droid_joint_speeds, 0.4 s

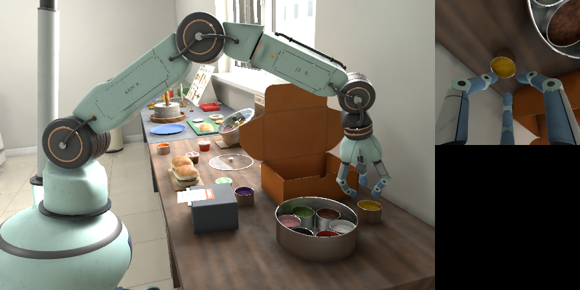R joints 36 41 68 19 52 -143, 548 -357 77, 25 0 -97, -13 99 -3, 40, tips 0 -28 146, 24 14 146, -24 14 146. Torso joints 167. Base. Camera -127 -826 444, 47 83 -30, 86 -51 -5

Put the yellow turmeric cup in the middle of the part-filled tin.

[-0.03, 0.17, -0.38, -0.24, 0.36, 0.19, 0.63, 0.000, -0.013, 0.000, 0.009, 0.004, 0.000, -0.011, 0.007, 0.000, 0.000, 0.000, 0.000, 0.000]
